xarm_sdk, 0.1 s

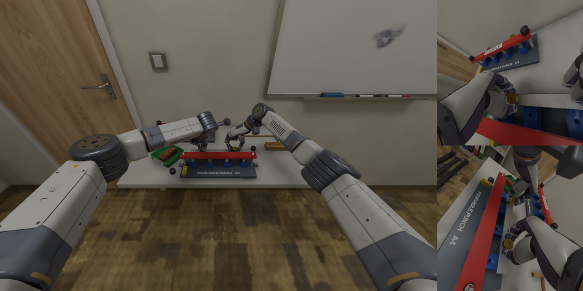R 715 -77 56, 0 0 -100, 26 96 0, 21, tips 15 27 124, 24 64 125, 6 64 125, -10 40 65, -21 39 59. L 714 83 55, 0 0 -100, -87 -49 0, 22, tips 15 -28 124, 24 -65 126, 6 -66 125, -10 -40 66, -22 -39 59. Base. Head 0 38. Camera 136 0 527, 79 0 -62, 0 -100 0
right.set_servo_cartesian([714.9, -76.9, 55.6, -179.9, 0.2, 164.8])
right.set_gripper_position(189)
right.move_thumb(15.5, 27.4, 124.2)
right.move_index(23.7, 63.7, 124.7)
right.move_middle(6.4, 64.0, 124.7)
right.move_ring(-9.7, 40.2, 65.3)
right.move_little(-21.1, 38.9, 59.1)
left.set_servo_cartesian([714.4, 82.8, 55.4, -179.9, -0.2, -60.8])
left.set_gripper_position(197)
left.move_thumb(15.0, -28.1, 124.5)
left.move_index(24.1, -64.7, 125.8)
left.move_middle(6.5, -66.0, 125.3)
left.move_ring(-10.2, -40.1, 65.6)
left.move_little(-21.8, -39.3, 59.2)
base.move(0.0, 0.0, 0.0)
head.move(0.2, 38.2)

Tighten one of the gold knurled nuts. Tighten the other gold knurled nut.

right.set_servo_cartesian([715.0, -76.7, 55.6, -179.9, 0.1, 160.0])
right.set_gripper_position(37)
right.move_thumb(17.4, 54.8, 114.5)
right.move_index(21.5, 52.1, 121.0)
right.move_middle(5.4, 52.4, 120.1)
right.move_ring(-9.7, 40.2, 62.8)
right.move_little(-21.0, 38.9, 56.7)
left.set_servo_cartesian([714.6, 82.8, 54.4, -179.9, -0.2, -65.6])
left.set_gripper_position(39)
left.move_thumb(16.0, -44.8, 119.5)
left.move_index(22.1, -55.1, 122.3)
left.move_middle(5.6, -55.8, 121.7)
left.move_ring(-10.2, -40.1, 62.6)
left.move_little(-20.8, -39.3, 56.2)
base.move(0.1, 0.1, 0.0)
